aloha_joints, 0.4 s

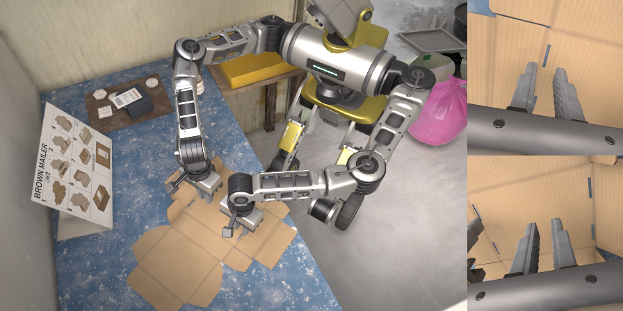R joints 102 21 -113 71 110 -75 45, 540 -113 96, 0 5 -100, 0 -100 -5, 15. L joints 82 6 -88 58 -98 85 -127, 540 11 44, 2 -2 -100, 0 -100 2, 20. Torso joints 255. Base. Camera 887 305 975, -46 -40 -79, -60 80 -5
[1.433, 0.097, -1.536, 1.016, -1.706, 1.489, -2.218, 0.18, 1.787, 0.362, -1.971, 1.236, 1.911, -1.312, 0.793, 0.14, 0.255, 0.000, 0.000, 0.000]

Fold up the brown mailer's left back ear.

[1.437, 0.154, -1.515, 0.825, -1.686, 1.453, -2.476, 0.00, 1.709, 0.303, -2.037, 1.186, 1.864, -1.237, 0.806, 0.49, 0.254, 0.000, 0.000, 0.000]
